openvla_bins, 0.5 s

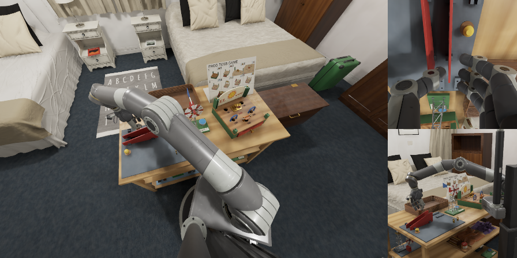R -356 -43 834, 22 41 89, -28 -85 45, 22, tips 0 -24 176, 30 21 178, 0 22 178, -30 21 178. Camera 837, 0 -53 -85

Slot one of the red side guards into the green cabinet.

117 140 138 127 128 129 38 128 128 128 128 128 128 128 128 128 128 128 128
